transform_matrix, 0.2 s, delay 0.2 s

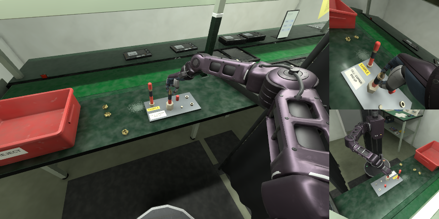R 611 -123 879, -14 24 -96, 86 50 0, 11, tips 6 23 104, 14 54 106, 5 38 53, -8 36 47, -18 35 43. Camera 123 -22 1275, 68 -10 -72, -15 -99 -1
matrix: -0.485 0.863 -0.141 0.611 0.828 0.505 0.243 -0.123 0.281 0.001 -0.960 0.879; gripper: 0.011; thumb: 0.006 0.023 0.104; index: 0.014 0.054 0.106; middle: 0.005 0.038 0.053; ring: -0.008 0.036 0.047; little: -0.018 0.035 0.043

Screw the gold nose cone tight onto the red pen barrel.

matrix: -0.237 0.947 -0.218 0.611 0.681 0.322 0.658 -0.124 0.693 0.007 -0.721 0.878; gripper: 0.016; thumb: 0.012 0.020 0.104; index: 0.013 0.058 0.105; middle: 0.005 0.037 0.062; ring: -0.008 0.034 0.051; little: -0.018 0.033 0.047
